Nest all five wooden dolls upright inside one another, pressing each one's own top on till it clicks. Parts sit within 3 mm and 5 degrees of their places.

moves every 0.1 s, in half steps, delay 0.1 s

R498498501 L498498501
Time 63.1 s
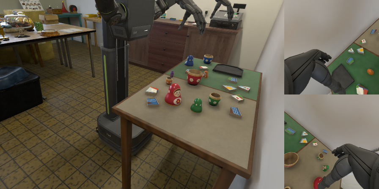C531 R554527430500600500580500440081t513490603i518589604m503590605r489590602l476588586e462483423 L612520498500600500420500560081t513510603i518411604m503410605r489410602l476412586e586481588

B499505501
B497516503
B494532506
B491546508
B489555510
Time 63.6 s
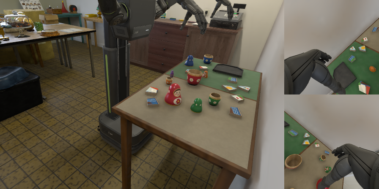C531 R560528440500600501581500441081t513490603i518589604m503590605r489590602l476588586e469483433 L617520509500600501419500559081t513510603i518411604m503410605r489410602l476412586e590481601

B488557510
B489553509
B491543507
B494529505
B497513503
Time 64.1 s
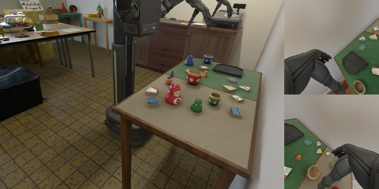C531 R574527467500600500582500443081t513490603i518589604m503590605r489590602l476588586e482483455 L629520538500600500418500557081t513510603i518411604m503410605r489410602l476412586e599480626

R494502492
hold
hold
hold
hold
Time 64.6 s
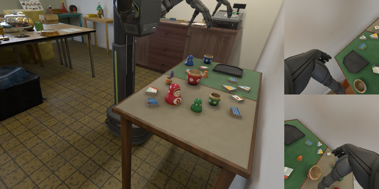C531 R574528466500600500582500443081t513490603i518589604m503590605r489590602l476588586e482483455 L629520537500600500417500556081t513510603i518411604m503410605r489410602l476412586e599481626

hold
hold
hold
hold
hold
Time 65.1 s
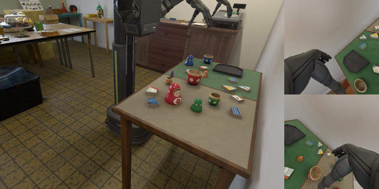C531 R574527467500600500582500443081t513490603i518589604m503590605r489590602l476588586e482483455 L629520538500600500417500556081t513510603i518411604m503410605r489410602l476412586e599481627

hold
R488518504500490500500t500505501i500495501m500494500r500495500l500496502
R476540506500478500500t500511501i500489501m500489500r500489500l500492504
R465566507500464500500i500488501m500488500r500488500l500492504
R457580509500458500500t500512500i500488500m500488500r500488500l500494503
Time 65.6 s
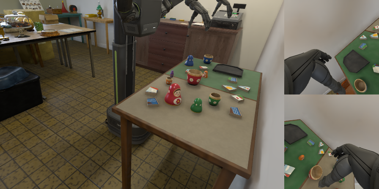C531 R572532468500600500587500451068t513499605i518579606m503580605r490580602l476581589e479486453 L629520538500600500417500556081t513510603i518411604m503410605r489410602l476412586e599481627

R453588509500452500500t500512500i500489500m500488500r500488500l501493503
R451590510500452500500t500505500i500499500m500499500r500494500l501493502e446562478
R452590511500450500500t501521498i500490499m500494499r500494500l500491501e445562481
R454590511500450500500t500504500i500497500m500496500l500498500e450558486
R454590511500452500500i500496500m500495500r500497500l500496500e453560488
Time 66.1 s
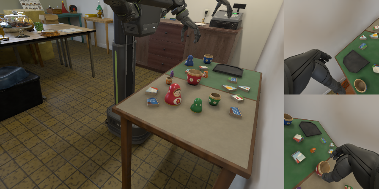C531 R563550469500600499598500482038t513517604i518567605m503570605r490569602l477571592e469499449 L629520538500600500417500556081t513510603i518411604m503410605r489410602l476412586e599481627

R454592511502452499500m500497500r500498500l500498500e455556492
R454592511502452499500e456562494
R455592510500452500500t500499500i500499500m500499500e461560495
R457592509500450500500
R462592509500450500500
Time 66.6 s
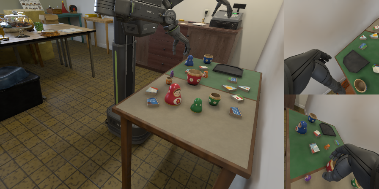C531 R554568471500600500599500514042t513512605i518567606m503567605r490567602l477569592e461510448 L629520538500600500417500556081t513510603i518411604m503410605r489410602l476412586e599481627

R468592508500452500500
R476588506500456500500
R484564504500468500500
R490536503
hold
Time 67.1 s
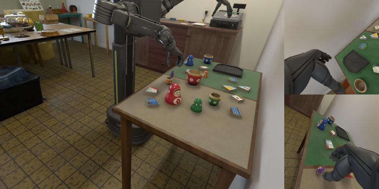C531 R550583472500600500592500540042t513512604i518566606m503567605r490567602l477569592e460516447 L629520538500600500417500556081t513510603i518411604m503410605r489410602l476412586e599481627

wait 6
R499498503
hold
hold
R497516504t500503500i500497500m500497500r500497500l500498500
R498534505t500505500i500495500m500495500r500495500l500496500
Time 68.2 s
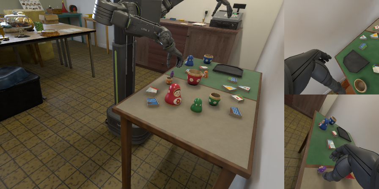C531 R550583472500600500591500541042t513512604i518566606m503567605r490567602l477569592e460516447 L629520538500600500417500556081t513510603i518411604m503410605r489410602l476412586e599481627

R498548505i500494500r500495500l500496500
R499546503t500504500i500495500m500495500r500495500l500496500
R499534503t500500499i500499500m499500500l500496500
Rt501510498i500494499m500497499
Rt500501500i500499500m500498500l500499500
